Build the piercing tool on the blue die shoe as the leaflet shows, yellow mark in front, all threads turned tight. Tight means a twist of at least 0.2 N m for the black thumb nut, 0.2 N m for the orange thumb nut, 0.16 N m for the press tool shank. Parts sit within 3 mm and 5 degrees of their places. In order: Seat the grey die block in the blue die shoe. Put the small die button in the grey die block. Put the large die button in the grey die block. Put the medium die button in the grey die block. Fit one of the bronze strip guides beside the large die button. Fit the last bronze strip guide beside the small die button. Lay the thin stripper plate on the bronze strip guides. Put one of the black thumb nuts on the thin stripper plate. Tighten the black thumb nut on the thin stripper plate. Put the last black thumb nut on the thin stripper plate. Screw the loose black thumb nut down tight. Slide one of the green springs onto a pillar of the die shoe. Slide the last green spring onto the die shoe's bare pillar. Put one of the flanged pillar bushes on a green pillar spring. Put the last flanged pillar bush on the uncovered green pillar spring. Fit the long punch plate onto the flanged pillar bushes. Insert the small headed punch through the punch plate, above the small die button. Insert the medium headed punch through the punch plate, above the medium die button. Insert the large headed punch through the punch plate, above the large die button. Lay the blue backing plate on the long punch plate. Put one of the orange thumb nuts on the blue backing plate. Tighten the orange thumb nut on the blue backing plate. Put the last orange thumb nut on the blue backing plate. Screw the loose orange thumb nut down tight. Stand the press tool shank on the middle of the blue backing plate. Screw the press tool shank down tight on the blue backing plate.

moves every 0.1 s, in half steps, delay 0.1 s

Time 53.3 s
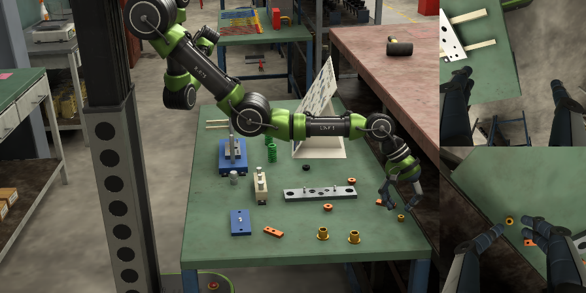C524 R613688563500600500414500551028t500477646i512522647m488522647e513622584 L463665784499600505405498531126t500575645i512426647m488426647e452646703

hold
hold
hold
R498498502
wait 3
R506514496
R512530494
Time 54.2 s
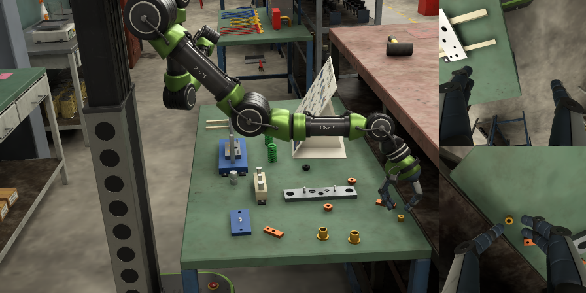C524 R613688563500600500414500551028t500477646i512522647m488522647e513622584 L463665784499600506405498531126t500575645i512426647m488426647e452646703

R512540494
R508540496
R500528498
R498512500
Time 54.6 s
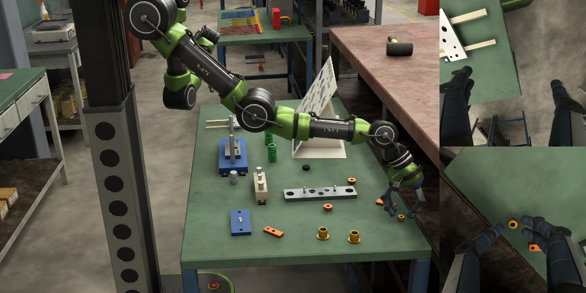C524 R615693562500600500414500551028t500477646i512522647m488522647e517619583 L463665784499600506405498531126t500575645i512426647m488426647e452646703

hold
hold
Rt500505500i500496500m500496500
Rt500506500i500495500m500495500
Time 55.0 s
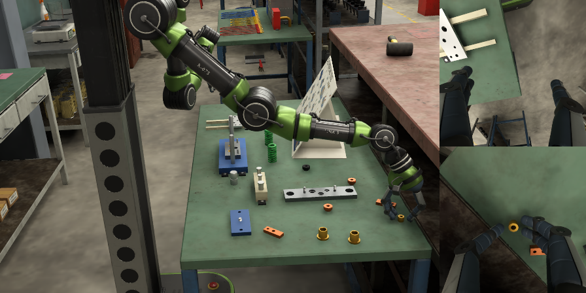C524 R615696562500600500414500551028t500477646i512522647m488522647e517618583 L463665784499600506405498531126t500575645i512426647m488426647e452646703

Rt500506500i500495500m500495500
Rt500506500i500495500m500495500
Rt500506500i500495500m500495500
Rt500506500i500495500m500495500
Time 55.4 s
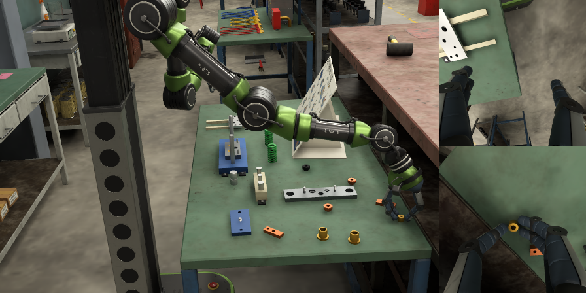C524 R615696562500600500414500551016t500484646i512517647m488516647e517618583 L463665784499600506405498531126t500575645i512426647m488426647e452646703

Rt500506500i500495500m500495500
Rt500502499i500499499m500499499
Rt500505497i500497498m500497498
Rt500507496i500495497m500495497
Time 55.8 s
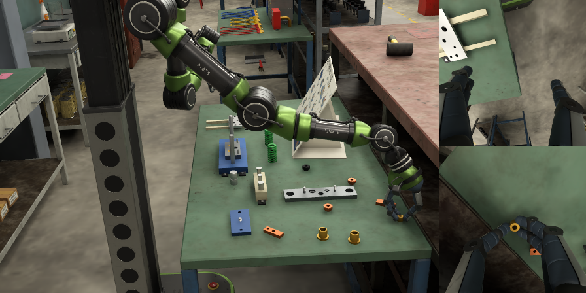C524 R615696562500600500414500551009t500488647i512513647m488513647e517618583 L463665784499600506405498531126t500575645i512426647m488426647e452646703

Ri500495498
hold
Rt500505498
Rm500495499
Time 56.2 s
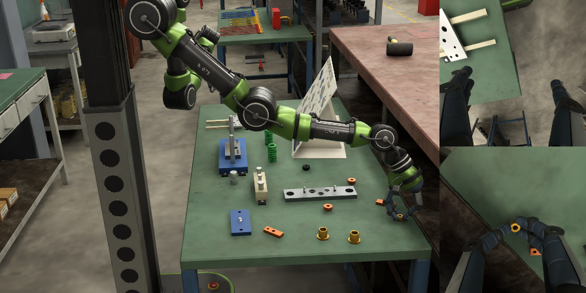C524 R615696562500600500414500551007t500489645i512513646m488513646e517618583 L463665784499600506405498531126t500575645i512426647m488426647e452646703

hold
hold
R494478502 L498486508498508500500
R488458510 L498470520496514500500
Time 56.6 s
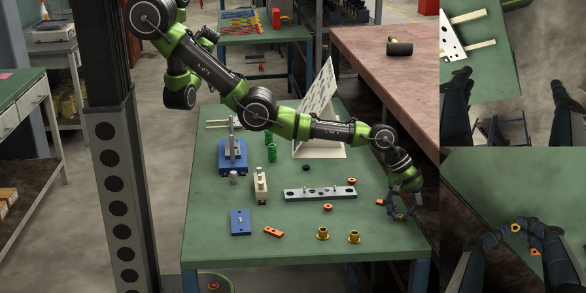C524 R615696562500600500414500551007t500489645i512513646m488513647e517618583 L463664784499600505405498532126t500575645i512426647m488426647e452646703

R467446540500498500500 L493442546498518502500
R447446573 L485418568504518504500
R431454603 L479402578512512506500
R425460619 L477398574516504508500
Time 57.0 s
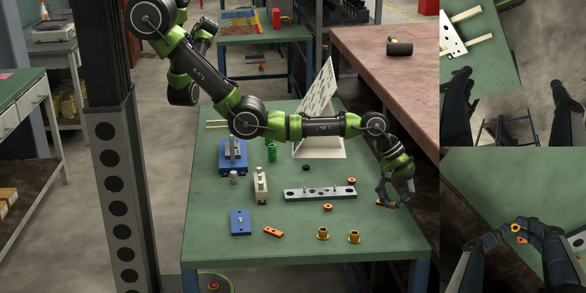C524 R610688570500600500413500550007t500489645i512513646m488513647e510625586 L462654792498600506409496541126t500575645i512426647m488426647e455646711

R426466627500502500500 L481416556516500508500
R426474629 L486440538512498506500
R422484629502498502500 L492466518508498504500
R416492625502492502500
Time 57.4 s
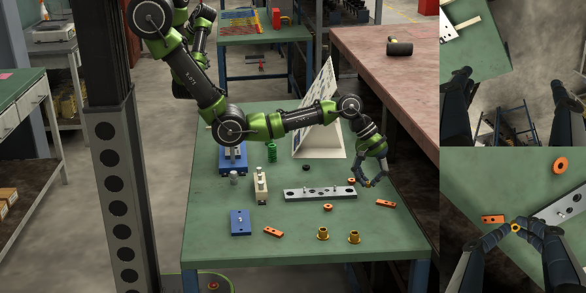C524 R597682592501600500414501551007t500489645i512513646m488513647e497634595 L459641802495599514409489541126t500575645i512426647m488426647e459644724

R411504613500484502500
R411512597500480502500
R427522571500480502500
R447524547502484500500
